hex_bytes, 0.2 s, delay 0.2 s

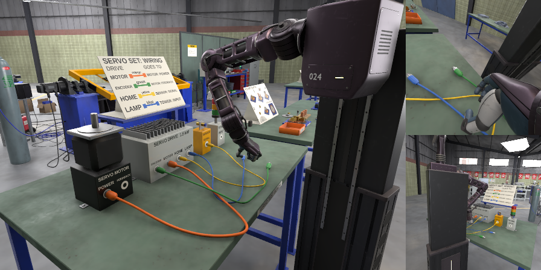R 177 389 941, -13 91 38, 99 16 -5, 21, tips 13 16 91, 14 63 92, 5 36 62, -8 34 55, -18 33 50. Base. Camera 471, 0 29 96, 100 1 0

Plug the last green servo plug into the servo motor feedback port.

8999648956EA87D89EBCA800800800800800800800800800800800800800800800800800800
